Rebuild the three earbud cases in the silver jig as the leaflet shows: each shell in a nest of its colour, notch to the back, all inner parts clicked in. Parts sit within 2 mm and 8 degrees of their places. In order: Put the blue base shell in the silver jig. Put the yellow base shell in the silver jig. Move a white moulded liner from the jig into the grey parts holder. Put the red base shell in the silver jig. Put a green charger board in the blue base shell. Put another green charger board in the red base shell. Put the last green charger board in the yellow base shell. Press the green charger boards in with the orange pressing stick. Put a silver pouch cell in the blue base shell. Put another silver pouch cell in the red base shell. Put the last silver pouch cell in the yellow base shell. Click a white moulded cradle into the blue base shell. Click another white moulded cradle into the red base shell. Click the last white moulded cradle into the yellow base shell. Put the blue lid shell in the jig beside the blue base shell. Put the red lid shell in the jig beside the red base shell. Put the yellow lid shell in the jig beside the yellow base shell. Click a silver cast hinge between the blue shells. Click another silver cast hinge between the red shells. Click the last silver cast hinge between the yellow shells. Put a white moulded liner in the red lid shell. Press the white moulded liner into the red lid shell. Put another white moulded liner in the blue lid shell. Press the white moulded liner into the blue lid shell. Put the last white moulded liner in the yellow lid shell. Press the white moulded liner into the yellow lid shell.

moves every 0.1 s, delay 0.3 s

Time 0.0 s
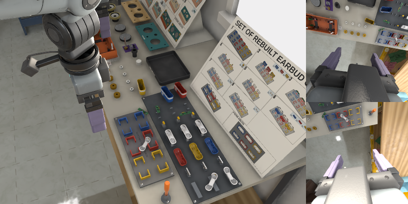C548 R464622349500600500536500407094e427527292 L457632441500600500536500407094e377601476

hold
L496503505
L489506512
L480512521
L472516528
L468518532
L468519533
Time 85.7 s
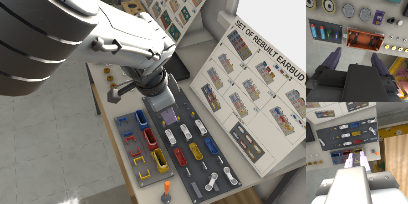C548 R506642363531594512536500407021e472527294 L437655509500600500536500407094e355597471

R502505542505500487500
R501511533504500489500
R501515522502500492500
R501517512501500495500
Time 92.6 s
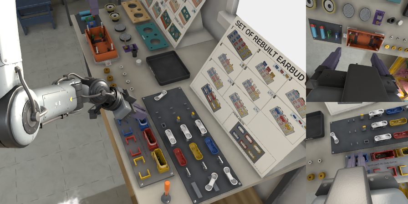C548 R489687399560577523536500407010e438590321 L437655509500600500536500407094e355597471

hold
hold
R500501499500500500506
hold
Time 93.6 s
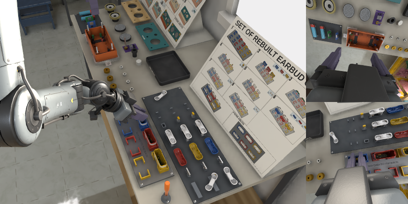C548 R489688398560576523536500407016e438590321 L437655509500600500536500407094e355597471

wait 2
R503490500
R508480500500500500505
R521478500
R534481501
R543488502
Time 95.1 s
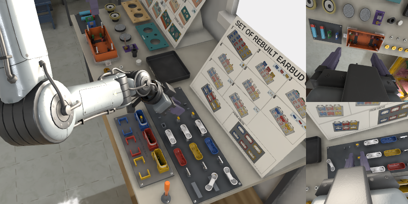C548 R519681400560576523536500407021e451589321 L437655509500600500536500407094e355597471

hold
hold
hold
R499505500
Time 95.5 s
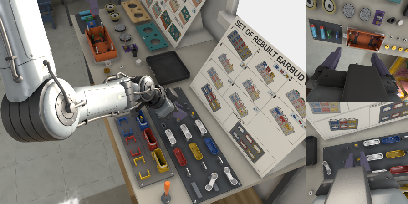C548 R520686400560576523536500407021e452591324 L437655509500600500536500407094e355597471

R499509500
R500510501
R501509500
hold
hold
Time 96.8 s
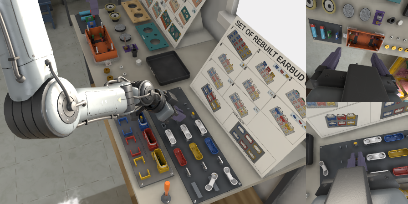C548 R520690400560576523536500407010e452592326 L437655509500600500536500407094e355597471

hold
R498489499
R496478497
R488473488
R477473481
R468482474e492477471
R465493470
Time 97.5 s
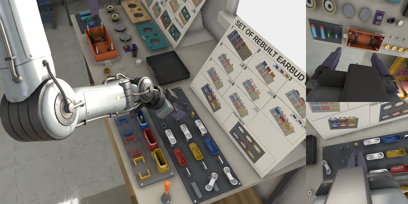C548 R519685399560576523536500407010e451590323 L437655509500600500536500407094e355597471

R466500471
R470503476
R478508483
R487512489
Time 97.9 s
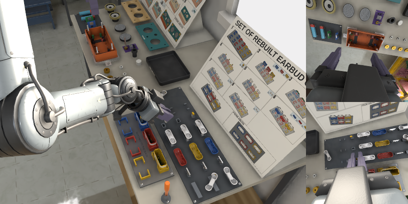C548 R507677388560576523536500407010e448581310 L437655509500600500536500407094e355597470

R494515495
R498515498
R500509500
R500503500
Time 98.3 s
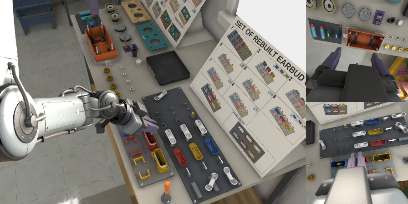C548 R497680380560576524536500407010e443577307 L437655509500600500536500407094e355597471

hold
hold
hold
hold
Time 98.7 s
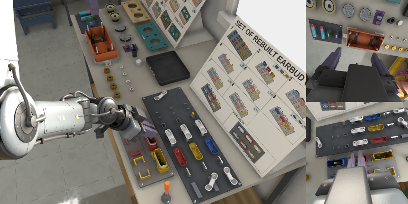C548 R496685379560576523536500407010e442580309 L437655509500600500536500407094e355597471

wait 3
R500503500
R500507500
R500507500
R500505500
R500505500
R500505500
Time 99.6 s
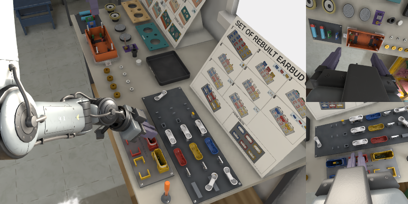C548 R496686379560576523536500407010e442580310 L437655509500600500536500407094e355597471

R500503500
hold
hold
R500501500500499500506
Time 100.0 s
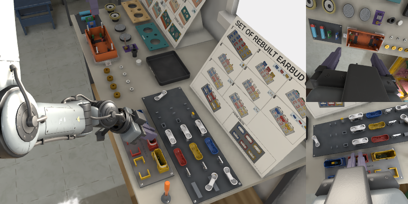C548 R496688380560576523536500407010e442582311 L437655509500600500536500407094e355597471

R500500500
hold
hold
hold
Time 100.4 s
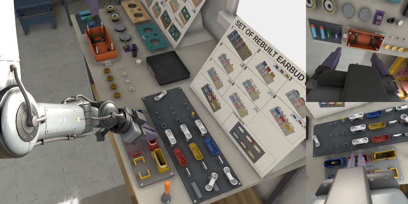C548 R496688380560576524537500407010e442581311 L437655509500600500536500407094e355597471

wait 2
R502489501
R507479504500500500505
R519478511
R530482520e516502504
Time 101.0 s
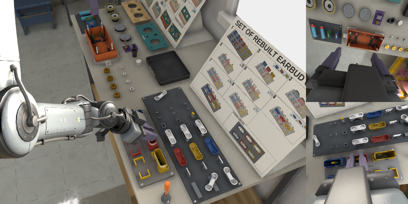C548 R496688380560576524537500407016e442581311 L437655509500600500536500407094e355597471

R537489526e518509512
R540496527e517514518
R540499527500501501500e516517521
R539500527e516517523
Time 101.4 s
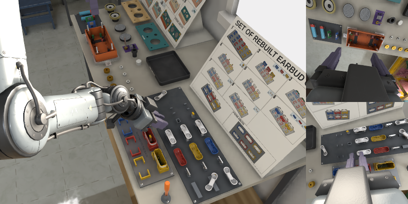C548 R506679386560576524537500407020e446579309 L437655509500600500536500407094e355597471

R535502525500500500500e515515523
R529505520e514513522
R520509514
R513511509
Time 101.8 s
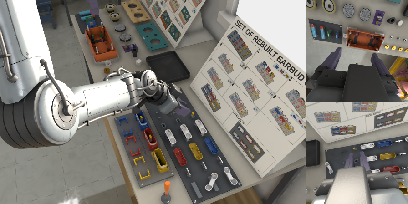C548 R524679398560576523536500407021e453586318 L437655509500600500536500407094e355597471

R507513505
R503514503
R501508501
R500502500
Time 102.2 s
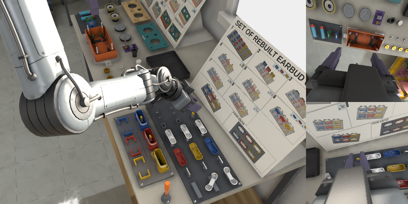C548 R532683404560576523536500407021e458591327 L437655509500600500536500407094e355597471

hold
hold
R500505500
R500510500
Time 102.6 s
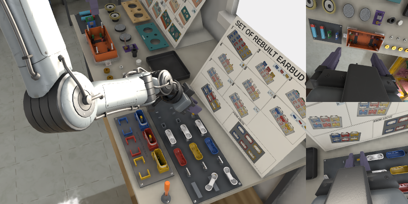C548 R533686405560576524536500407021e458593330 L437655509500600500536500407094e355597471

R500510501
R499509500
hold
hold
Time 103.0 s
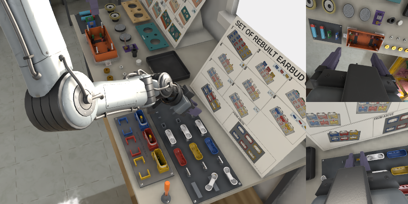C548 R533689404560576523536500407021e458594331 L437655509500600500536500407094e355597471

hold
R501500500500500500487
hold
R500500500
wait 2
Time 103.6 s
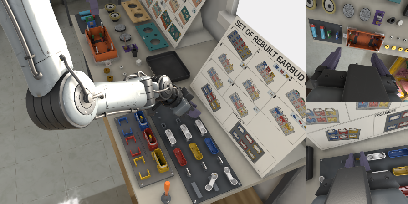C548 R533690404560576524536500407021e458595332 L437655509500600500536500407094e355597471

hold
hold
R500500500500500500497
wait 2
R499489499
R497478496
R491473485
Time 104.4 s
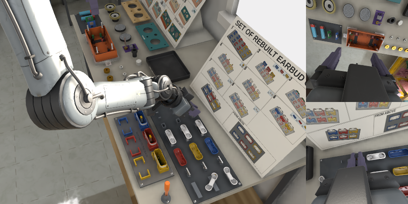C548 R533690404560576524536500407010e458595332 L437655509500600500536500407094e355597471

R485473476
R478482467e493475465
R475492462
R473498459
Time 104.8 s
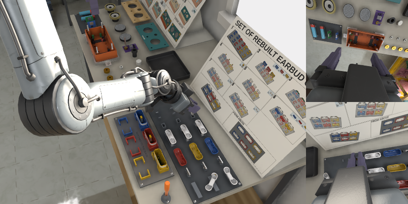C548 R531682402560576524536500407010e457591325 L437655509500600500536500407094e355597471

R473500459
R472501459
R473501459
R475501463
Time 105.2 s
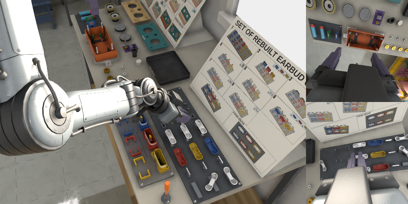C548 R520677385560577523536500407010e453580311 L437655509500600500536500407094e355597470

R479503468
R485508478
R491513486
R496515494
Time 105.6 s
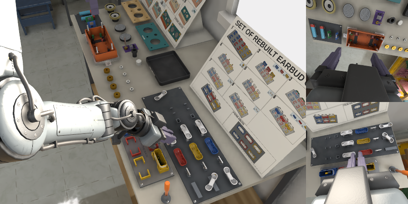C548 R508677367560576524536500407010e449569301 L437655509500600500536500407094e355597470

R498515498
R500509500
hold
hold
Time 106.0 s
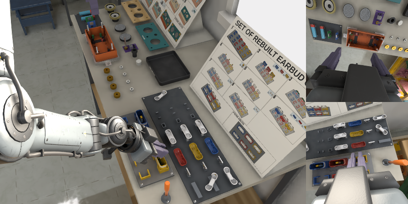C548 R504682360560576524536500407010e447568301 L437655509500600500536500407094e355597471

hold
hold
hold
hold
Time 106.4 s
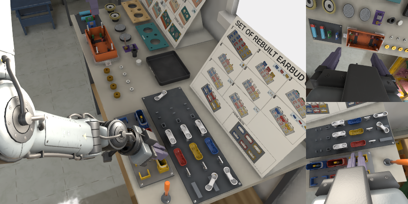C548 R504685360560576524536500407010e446570302 L437655509500600500536500407094e355597471

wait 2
R500504500
R500507500e502505504
R500507501
R500505500
R499505500
R500505500
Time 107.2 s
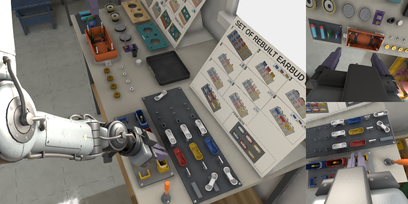C548 R504686360560576524536500407010e446571303 L437655509500600500536500407094e355597471

hold
R500502500
hold
hold
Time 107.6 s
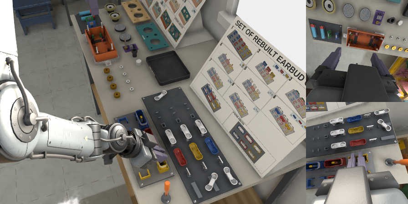C548 R504688360560576524536500407010e446573304 L437655509500600500536500407094e355597471

R500501500500500500506
R500500500
hold
hold
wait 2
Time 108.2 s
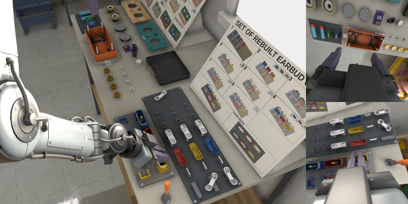C548 R504688360560576524536500407016e446573304 L437655509500600500536500407094e355597471

hold
R500488501501503503500
R501478504503507506513
R503480507507514511500
R504487511510521516500
R505492514511525518500
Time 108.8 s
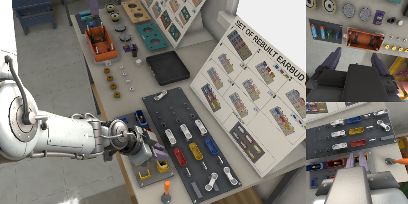C548 R504684361559578523533503406016e447571302 L437655509500600500536500407094e355597471

R505496514510526518500
R504498514508527517500
R504499514507527517500
R505500514506528517500e505520515
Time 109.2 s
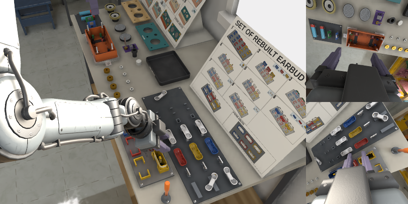C548 R506679366546587517498521402029e450567300 L437655509500600500536500407094e355597471

R505501513504529517500
R505502513502529516500
R504503514501529515500
R504506514500529514500e499537542
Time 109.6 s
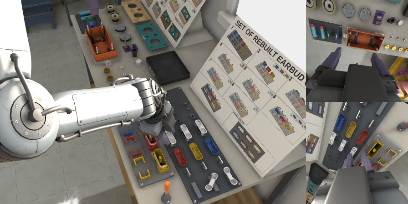C548 R508679372528595511452523415029e451573305 L437655509500600500536500407094e355597471

R504509512499527513500e493539551
R502512510498522510500e492532549
R500515508498516507500e495522539
R500516504499509504500e495514526
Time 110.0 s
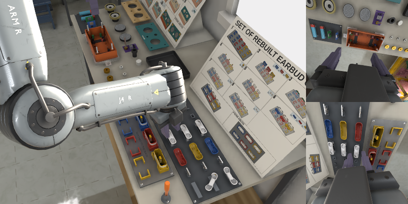C548 R510681378510599503417510445029e451588319 L437655509500600500536500407094e355597471

R500515502499504502500e495508515
R500510500e497503507
R500503500500500500500
hold
